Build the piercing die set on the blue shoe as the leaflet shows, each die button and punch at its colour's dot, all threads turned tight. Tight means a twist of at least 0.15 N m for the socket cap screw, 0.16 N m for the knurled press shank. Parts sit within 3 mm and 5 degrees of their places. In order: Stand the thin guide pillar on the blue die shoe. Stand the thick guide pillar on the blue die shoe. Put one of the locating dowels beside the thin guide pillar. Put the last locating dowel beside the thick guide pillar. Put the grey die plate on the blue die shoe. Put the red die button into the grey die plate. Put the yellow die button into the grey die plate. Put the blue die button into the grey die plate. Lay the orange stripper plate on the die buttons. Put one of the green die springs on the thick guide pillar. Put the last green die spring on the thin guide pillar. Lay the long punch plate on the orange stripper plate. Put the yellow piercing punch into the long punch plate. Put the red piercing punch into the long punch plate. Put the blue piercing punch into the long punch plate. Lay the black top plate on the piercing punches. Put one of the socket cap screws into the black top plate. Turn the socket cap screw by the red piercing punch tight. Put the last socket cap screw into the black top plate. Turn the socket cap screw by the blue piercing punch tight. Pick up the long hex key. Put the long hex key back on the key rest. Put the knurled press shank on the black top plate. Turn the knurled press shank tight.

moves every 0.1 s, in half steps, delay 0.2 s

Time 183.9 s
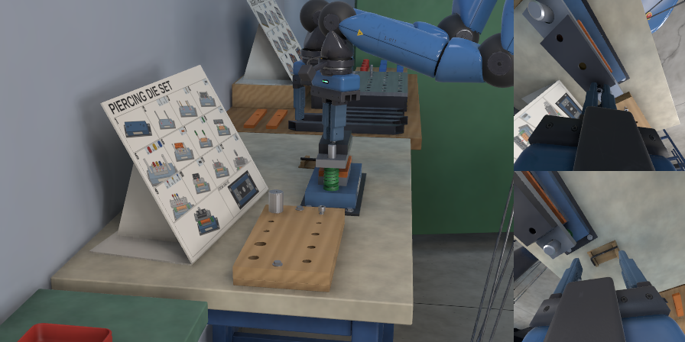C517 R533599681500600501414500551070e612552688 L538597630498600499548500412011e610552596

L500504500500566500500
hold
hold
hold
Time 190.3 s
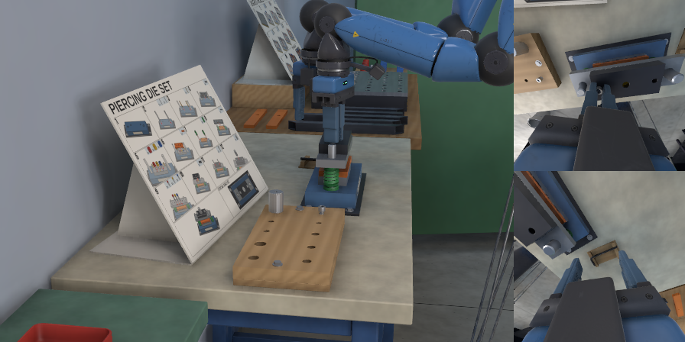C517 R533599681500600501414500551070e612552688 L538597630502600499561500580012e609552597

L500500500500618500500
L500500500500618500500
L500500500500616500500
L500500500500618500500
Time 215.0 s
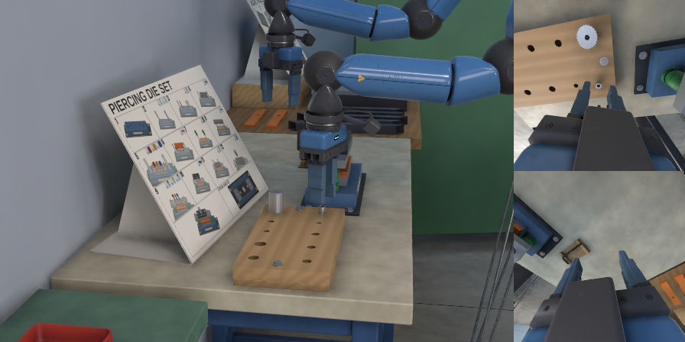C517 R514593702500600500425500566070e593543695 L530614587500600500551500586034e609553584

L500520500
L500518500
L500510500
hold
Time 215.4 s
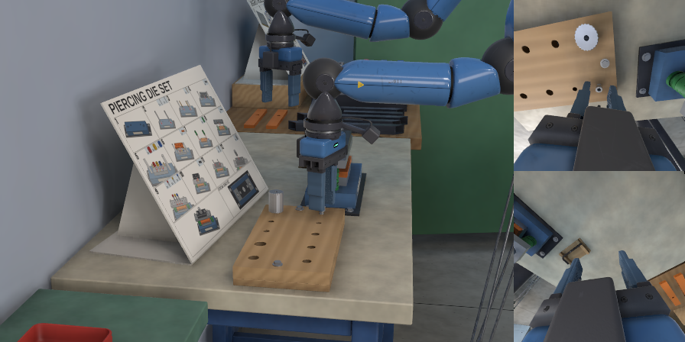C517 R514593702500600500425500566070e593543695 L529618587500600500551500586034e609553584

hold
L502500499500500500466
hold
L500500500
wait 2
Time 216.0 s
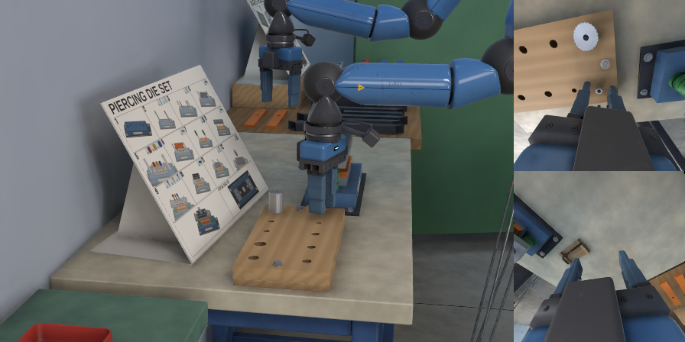C517 R514593702500600500425500566070e593543695 L529619587500600500551500586029e609553584

hold
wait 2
L500474500
L501448502500498500500
L503432512500488500500
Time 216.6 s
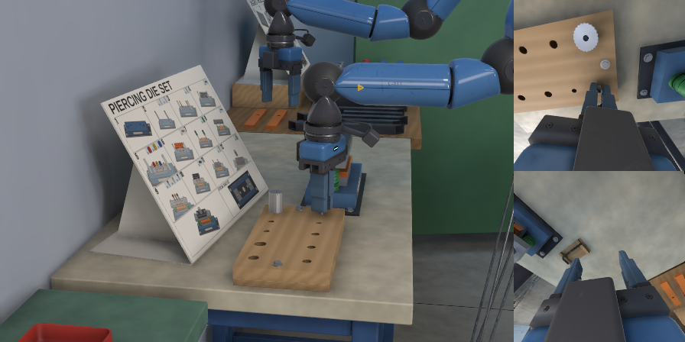C517 R514593702500600500425500566070e593543695 L529619587500600500551500586012e609553584

L502428527500474500500
L501432548499452498500
L501440569501432497500
L502448582500418500500
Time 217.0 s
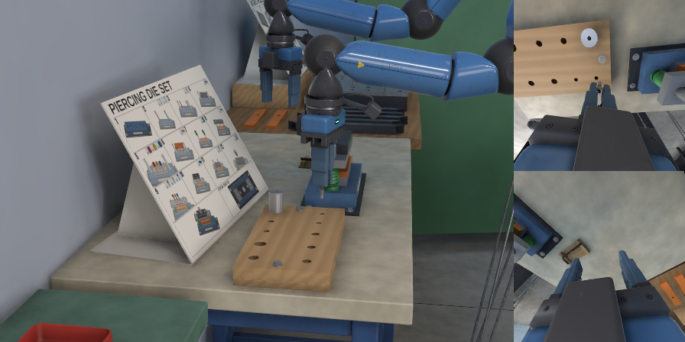C517 R514593702500600500425500566070e593543695 L529605590499600500542500591012e609553585

L505454587500412500500
L508462588502408499500
L511466589502408499500
L515472589500408500500
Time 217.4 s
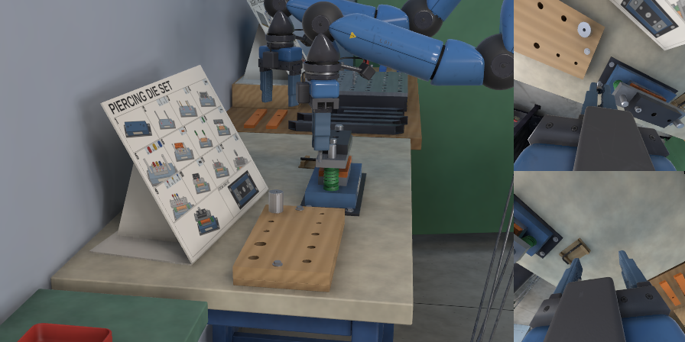C517 R514593702500600500425500566070e593543695 L530594607500600499484501599012e606552590

L519474587501408502500
L523480586503408501500
L527484584502408499500
L529488585500408500500
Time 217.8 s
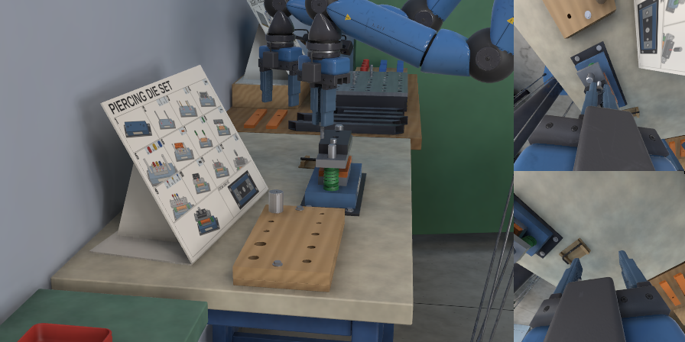C517 R514593702500600500425500566070e593543695 L533587627500600499424500565012e604550597

L532494581500410500500
L529504569503422501500
L523512554503438501500
L516522535500460500500
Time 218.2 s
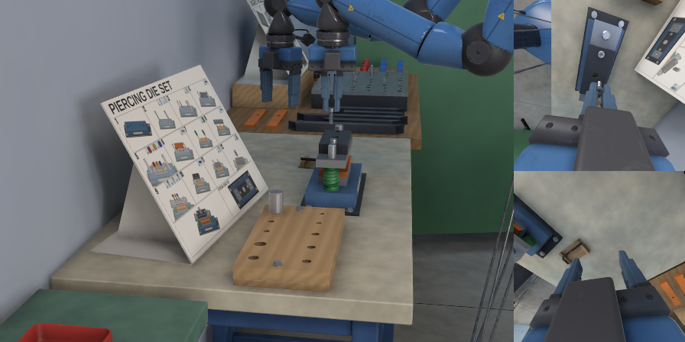C517 R514593702500600500425500566070e593543695 L539585645500600499400500502012e604548605

L510528520500476500500
L505520509
hold
hold
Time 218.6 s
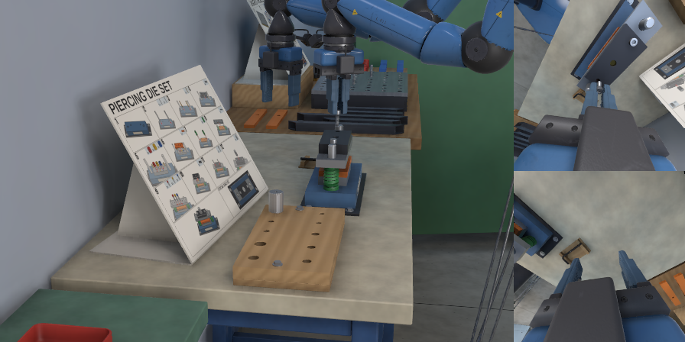C517 R514593702500600500425500566070e593543695 L543589654500600500405500468012e605548608

hold
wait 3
L500502500
L499506503
L499510503502498499500
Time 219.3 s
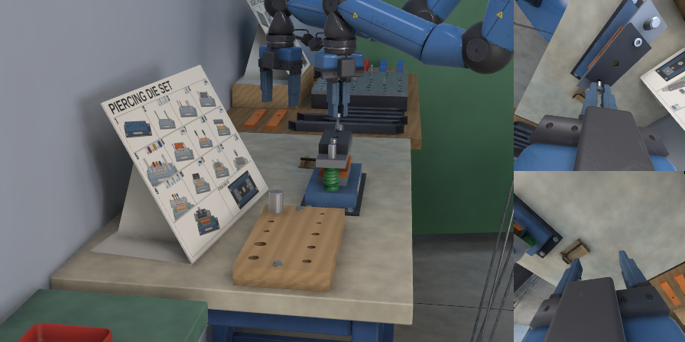C517 R514593702500600500425500566070e593543695 L543590654500600500405500467012e606548607

L501510502
L502510499501500502500
L500510500
L500510500
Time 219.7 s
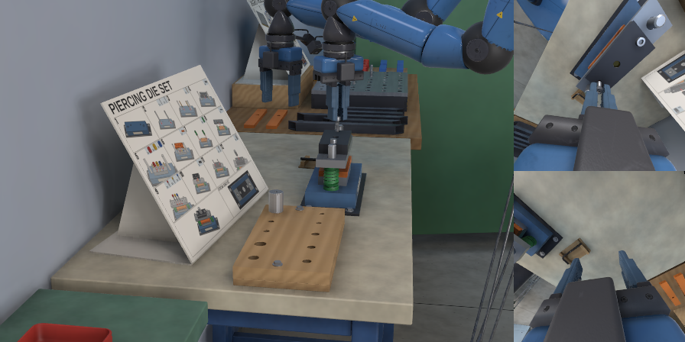C517 R514593702500600500425500566070e593543695 L543592655500600501406501467012e606548607

L500510500
L500510500
L500510500
L500510500
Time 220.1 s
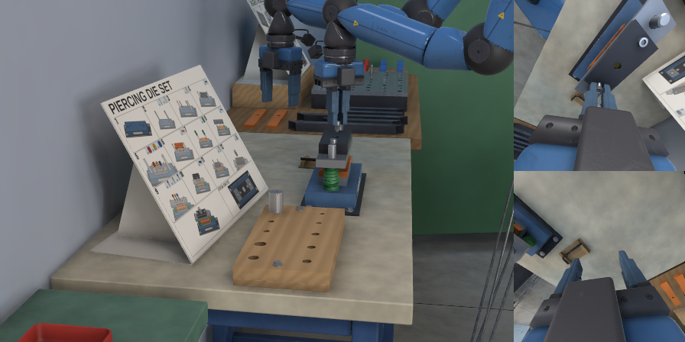C517 R514593702500600500425500566070e593543695 L543595655500600501406500467012e606548607

L500510500
L502508499
L500500500
hold
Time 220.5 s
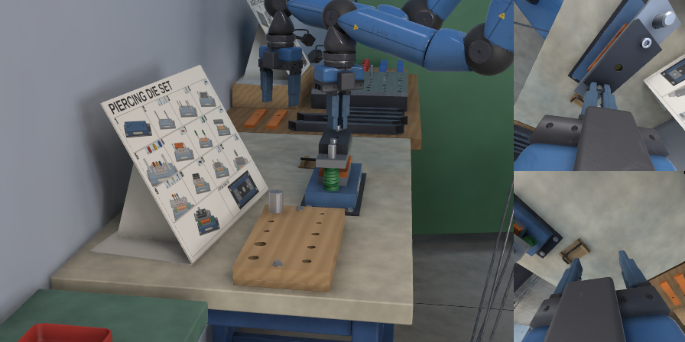C517 R514593702500600500425500566070e593543695 L543597655500600501406500467012e606549607

hold
hold
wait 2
L500500500500546500500
L500500500500594500500
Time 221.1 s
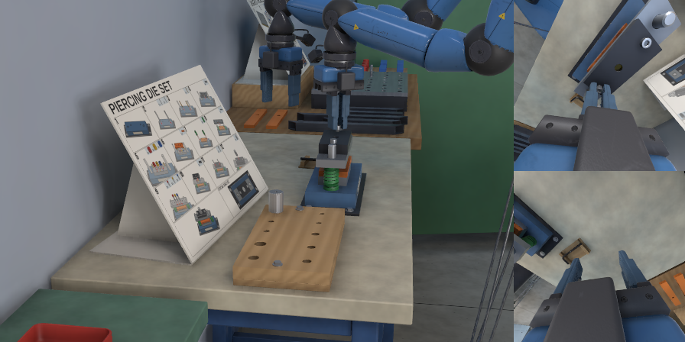C517 R514593702500600500425500566070e593543695 L543597655500600501406500467012e607549607

L500500500500610500500
L500500500500610500500
L500500500500610500500
L497500499500610500500
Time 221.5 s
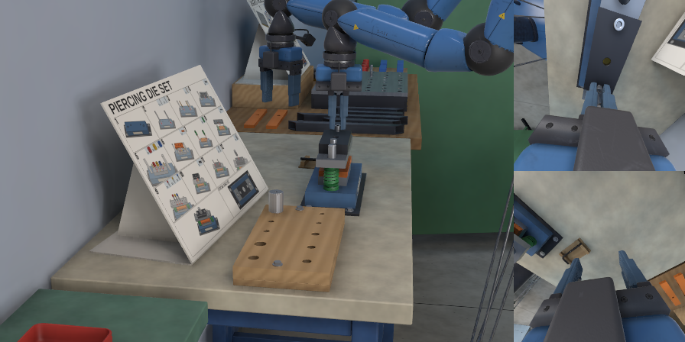C517 R514593702500600500425500566070e593543695 L543597655500600501402500522012e606549607

L497500499500610500500
L497500499500610500500
L498500501500610500500
L498500501500608500500
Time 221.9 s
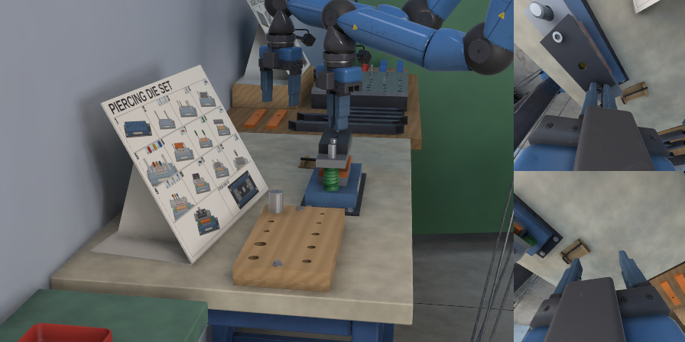C517 R514593702500600500425500566070e593543695 L543597655501600500461500592012e606548607

L497500502501610502500
L497500502501610502500
L497500502501610502500
L497500502501610502500
